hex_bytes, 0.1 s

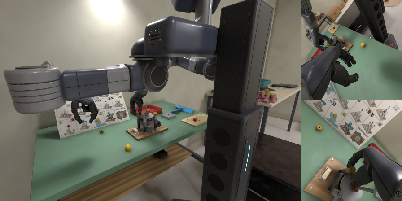R -81 277 769, 10 99 -6, -64 11 76, 12, tips 9 33 123, 24 55 122, 12 65 124, -10 42 56, -22 41 51. L -287 236 575, 0 100 1, -96 0 -28, 26, tips 15 -26 124, 24 -68 125, 6 -68 125, -10 -40 66, -22 -39 59. Base. Camera 388, 0 26 97, 100 2 0

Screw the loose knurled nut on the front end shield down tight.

7F97F880281E826988FFF8118007F9800800800800800800800800800800800800800800800800800800B8A800800800800800800800800800800800800800800800800800800
